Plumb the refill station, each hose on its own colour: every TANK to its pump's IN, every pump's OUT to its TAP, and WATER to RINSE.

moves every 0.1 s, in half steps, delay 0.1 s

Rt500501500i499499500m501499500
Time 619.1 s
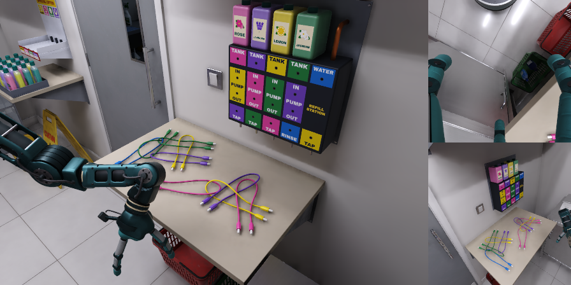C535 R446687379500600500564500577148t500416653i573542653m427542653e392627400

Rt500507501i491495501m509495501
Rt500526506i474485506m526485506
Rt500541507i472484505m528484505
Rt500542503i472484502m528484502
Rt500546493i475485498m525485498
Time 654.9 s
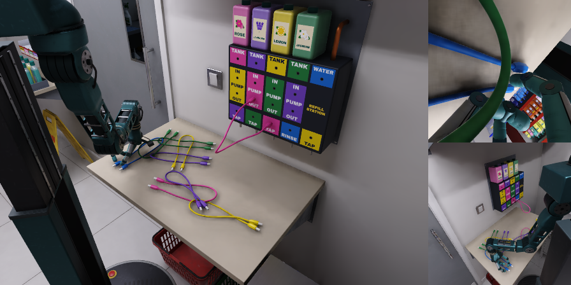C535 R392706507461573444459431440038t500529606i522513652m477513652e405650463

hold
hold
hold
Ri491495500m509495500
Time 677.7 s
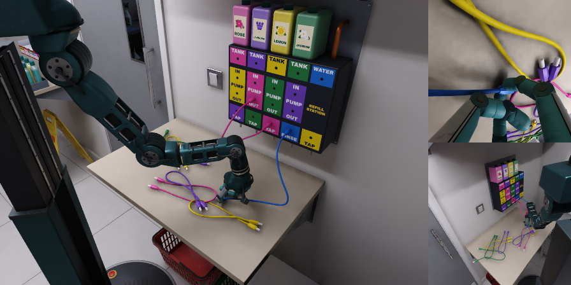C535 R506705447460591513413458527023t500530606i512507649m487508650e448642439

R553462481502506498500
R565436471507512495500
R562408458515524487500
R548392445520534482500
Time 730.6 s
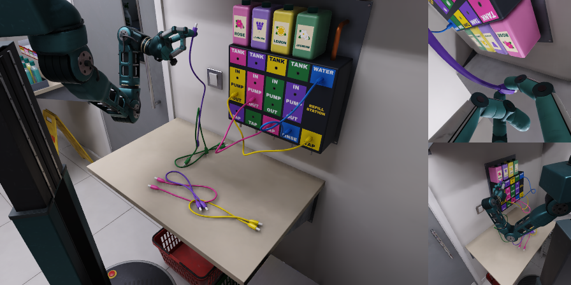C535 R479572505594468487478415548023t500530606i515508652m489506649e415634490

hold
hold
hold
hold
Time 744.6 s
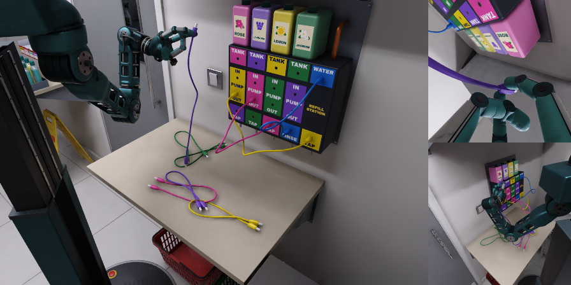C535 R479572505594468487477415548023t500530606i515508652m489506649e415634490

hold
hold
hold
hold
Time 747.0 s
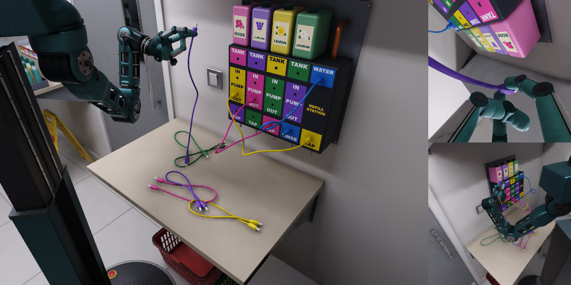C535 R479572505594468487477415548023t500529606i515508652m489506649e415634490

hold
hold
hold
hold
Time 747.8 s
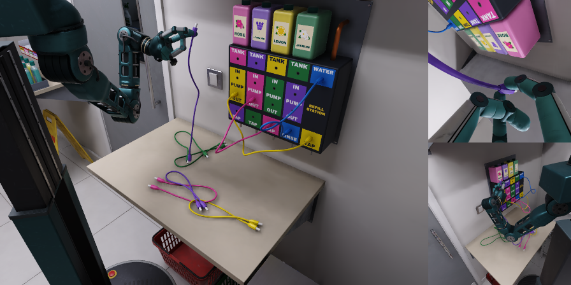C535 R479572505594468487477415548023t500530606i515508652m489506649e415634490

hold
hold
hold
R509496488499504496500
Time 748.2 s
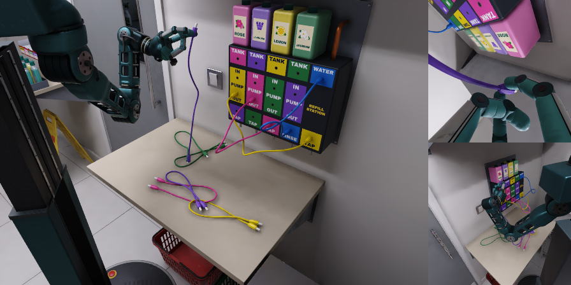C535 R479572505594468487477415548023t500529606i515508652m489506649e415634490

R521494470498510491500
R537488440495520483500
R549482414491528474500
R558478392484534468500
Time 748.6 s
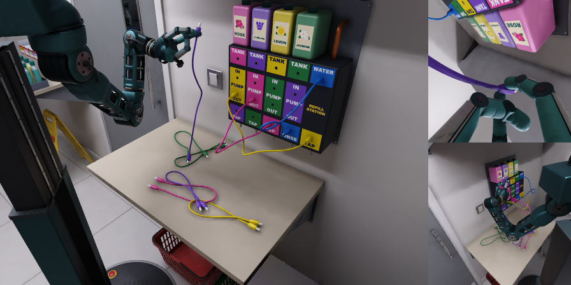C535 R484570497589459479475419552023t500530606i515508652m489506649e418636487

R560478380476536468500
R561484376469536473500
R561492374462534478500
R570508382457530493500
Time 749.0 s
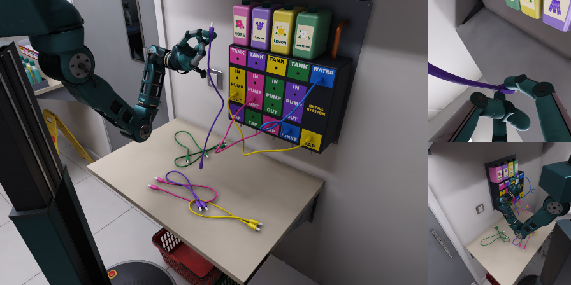C535 R498566469569435469476439575023t500529606i515508652m489506649e429644468

R580526392455528509500
R588548410460522526500
R595564428465516538500
R595578446472512545500
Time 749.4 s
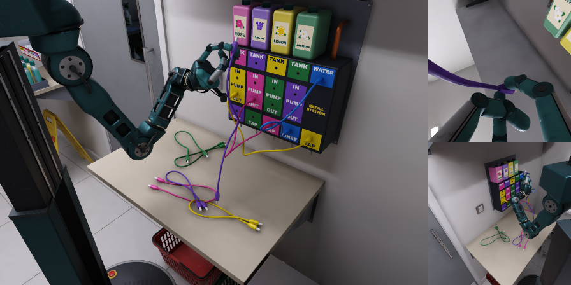C535 R516574449574436477496462592023t500530606i515508652m489506649e431648453

R594588461479508553500
R592598479484502558500
R588602492487498561500
R580606509489496561500
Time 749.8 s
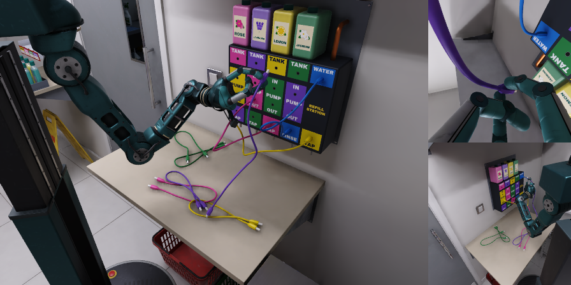C535 R535594444592466482510476597023t500530606i515508652m489506649e435648449

R573608522491492561500
R566606538493488562500
R555600550494486558500
R541582558494486550500
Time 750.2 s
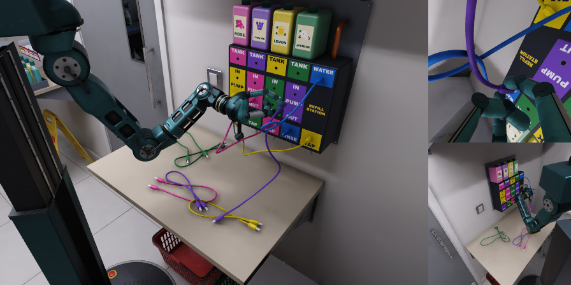C535 R549617451599506490511487599023t500529606i515508652m489506649e441644452

R530562553496486540500
R520536541497490526500
R513518527499494514500
R505506515
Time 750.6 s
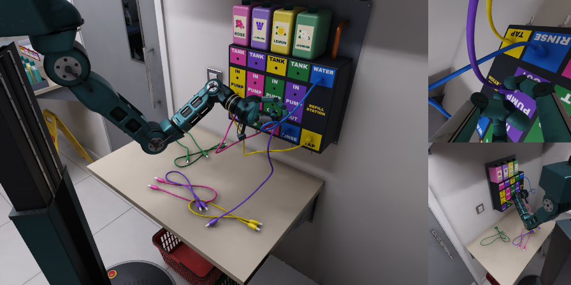C535 R554627460597526496506491599023t500530606i515508652m489506649e446641455

R501500504
hold
hold
hold
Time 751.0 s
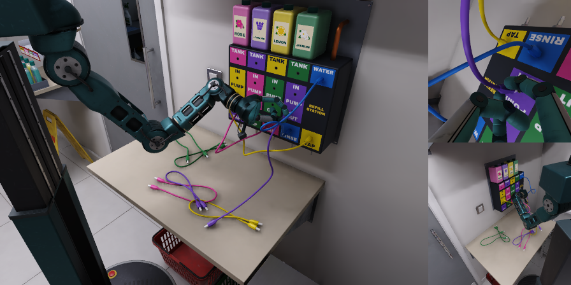C535 R554627461596526497506491599023t500529606i515508652m489506649e446640455

hold
R505498507497502504500
R509498514495502505500
R513498517
R513500515498500502500
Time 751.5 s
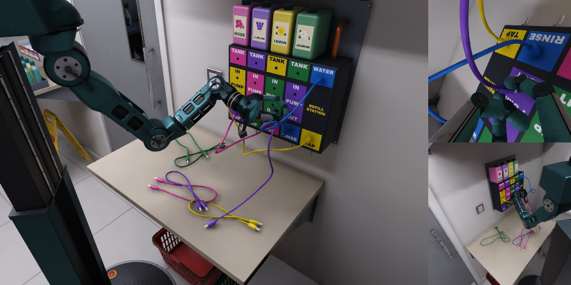C535 R555627462596528495507493600023t500530606i515508652m489506649e448639457

R511500515
R508500512
R506500509
R506500509
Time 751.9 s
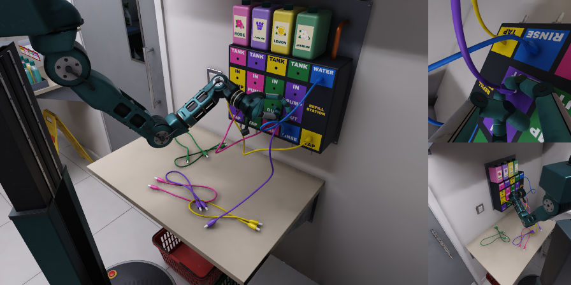C535 R557627464596528495507494600023t500530606i515509652m489506648e450637458

hold
R506500509
hold
R504500509500498500500
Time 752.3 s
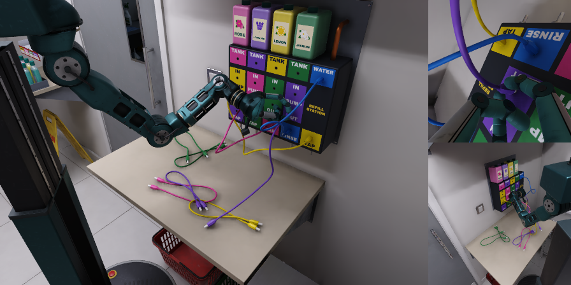C535 R557627464596528494508494600023t500529606i515509652m489506648e450637459

hold
hold
R512502519498496502500
R519504528
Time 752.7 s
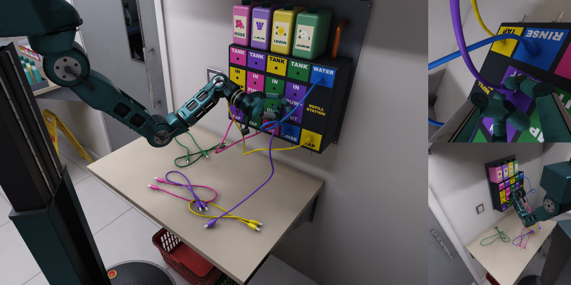C535 R557627464596529495507494600023t500530606i515509652m489506648e450637459

R520504533498496502500
R519504535498494502500
R521504537
R522506539498494502500
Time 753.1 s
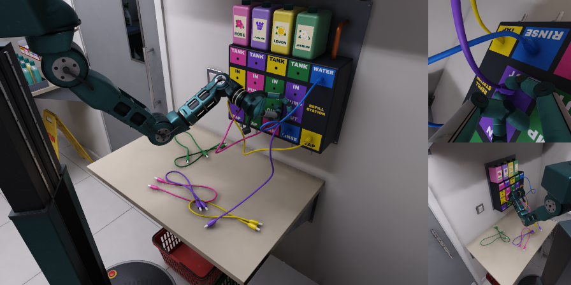C535 R559627466595530495507496600023t500529606i516509652m490506647e452635460

R520504539497494504500
R514506530495496505500
R507504524495496505500
R506502522495496505500
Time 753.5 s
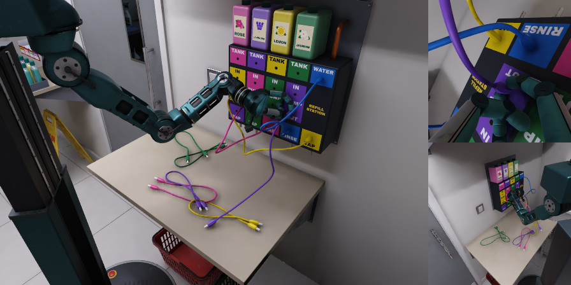C535 R560626468595531495506498600023t500530606i516509652m490505647e453634461

R499504512502500498500
R491506502510502492500
R487504493509504494500
R484500490
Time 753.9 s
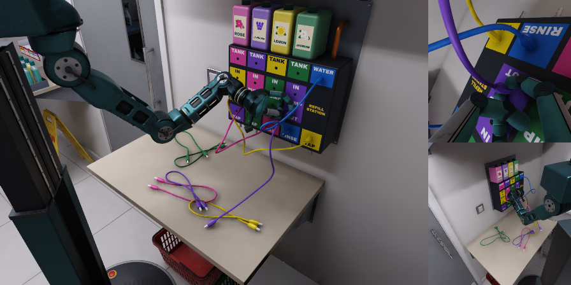C535 R560627468596529496506494600023t500530606i516509652m490506648e452635460

R486500491500500500500
R488500489
hold
hold
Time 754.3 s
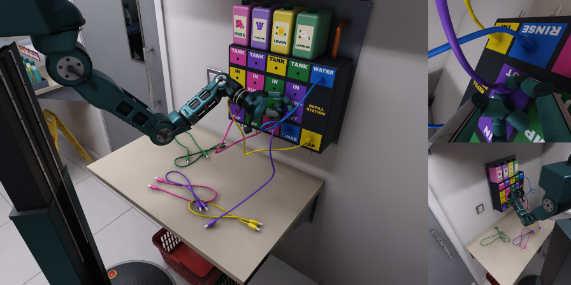C535 R559627467596528496506493600023t500530606i516509652m490506648e451636459

hold
hold
hold
R493498496i495497497m504498495
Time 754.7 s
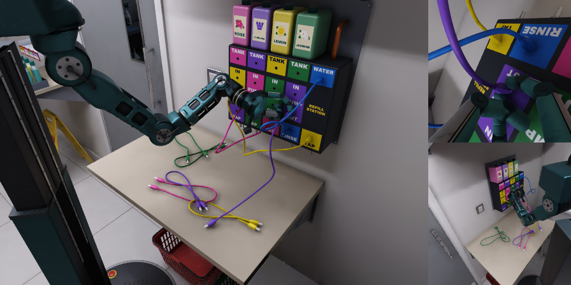C535 R559627467596528495507494600023t500530606i516509652m490506648e451636459

Ri510506500m489506498
Ri514508499m489506498
R502502500i514508498m489506497
Ri503502500m488507502
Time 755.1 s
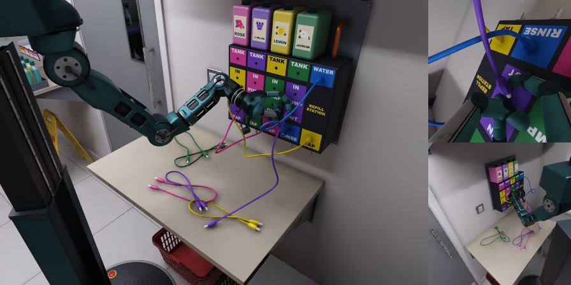C535 R558626466596528495507494600037t500529606i526515651m482511645e451636459

R500502500i496498501m495503506
Ri493496501m501499505
Ri495497501m503498505
hold
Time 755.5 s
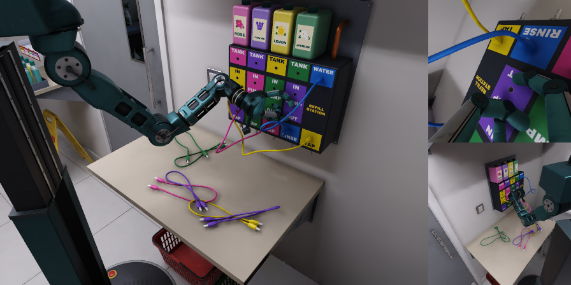C535 R558627466596528495507494600040t500530606i524514652m476514650e451636459

R500500500
hold
hold
hold
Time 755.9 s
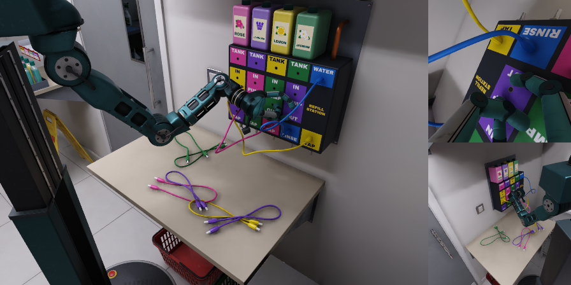C535 R558627466596529495507494600038t500530606i523513653m477513652e451636459

hold
Rm501500500
R499500496502500498500
R493502486505500495500
R487504477510498490500
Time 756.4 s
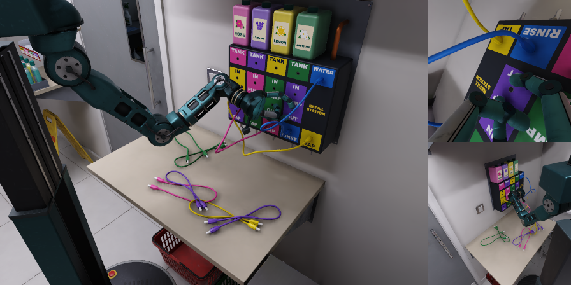C535 R558627466596528496507493600037t500529606i523513653m478513652e450637458

R483504472513498488500
R485504474512498490500
R491502484
hold
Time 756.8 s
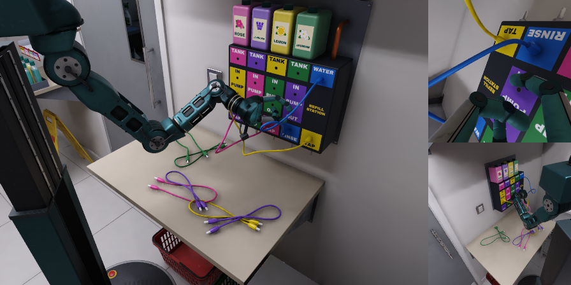C535 R555627461598522498505485599037t500530606i523513653m478513652e446641455

hold
hold
hold
Ri497498500m503498500
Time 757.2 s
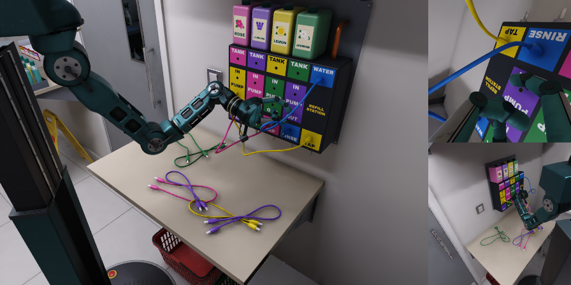C535 R555628461598521499505484599037t500529606i523513653m478513652e445641454

Ri483490496m517490496
Ri478487489m522488489
Ri478487487m522488487
Ri484491488m516491489
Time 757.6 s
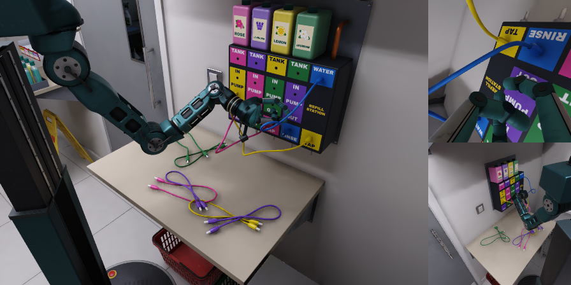C535 R555627460598521499505484599013t500530606i506504647m494504646e445641454

Ri487492491
hold
hold
hold
R505502507500498498500
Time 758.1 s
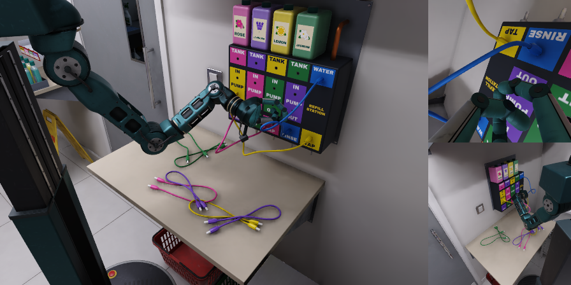C535 R555627460598521499505484599011t500529606i506503647m495503646e445641454

R509502514
R509502514
R506502509
R505502507
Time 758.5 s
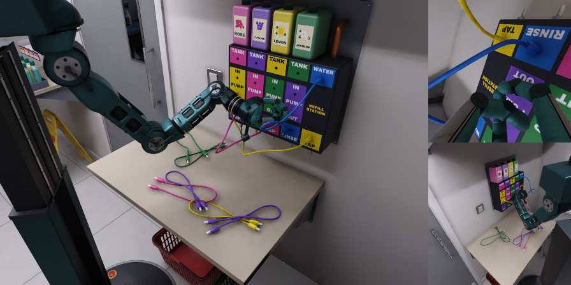C535 R556628463598520500504484599011t500530606i506503647m495503646e446641455

R505500505500498500500
hold
hold
R500500500
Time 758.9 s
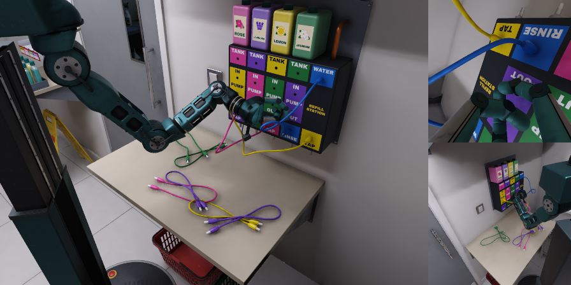C535 R557628464598521500503484599011t500529606i506503647m495503646e447640455

hold
R502500502
R508500512
R516500522500500502500
R516500522
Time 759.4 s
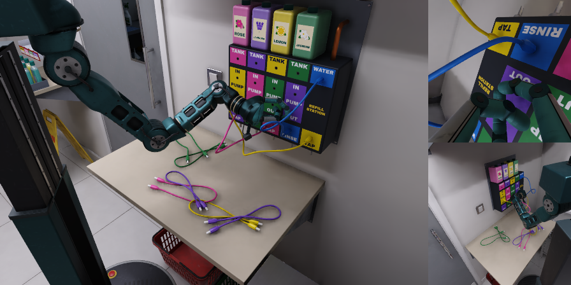C535 R559628466598521500503484599011t500530606i506503647m495503646e448639457

R511500515
R505500507
hold
hold
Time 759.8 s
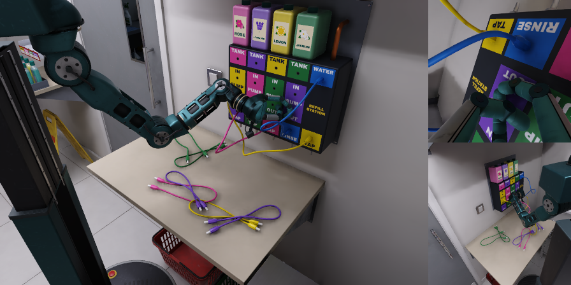C535 R560628468598521500503484599011t500529606i506503647m495503646e449638458

hold
R489500485
R478500471
R474500466500502498500
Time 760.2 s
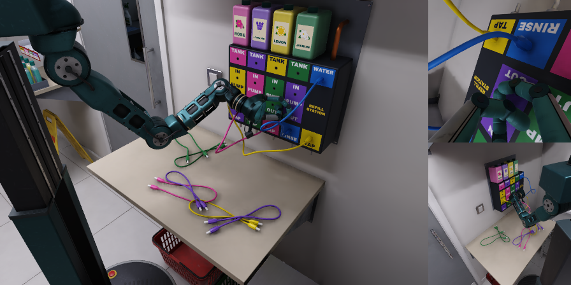C535 R558628465598521500503484599011t500530606i506503647m495503646e448639456

R480496471
R488498481
hold
hold
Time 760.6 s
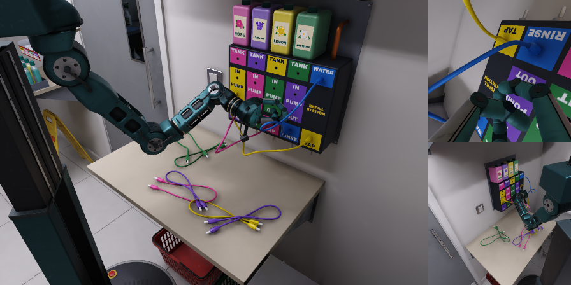C535 R555628461598520500504484599011t500530606i506503647m495503646e445641454

R502500502
hold
hold
Ri516509506m483510506
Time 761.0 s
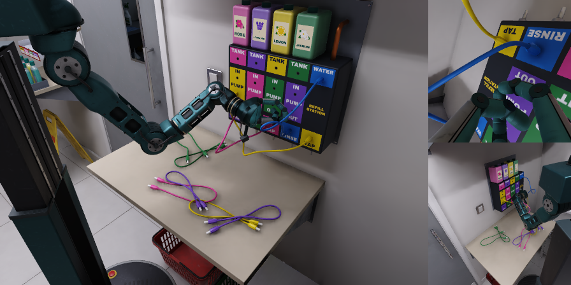C535 R555628461598520500504484599011t500529606i506503647m495503646e445641454

hold
hold
hold
hold
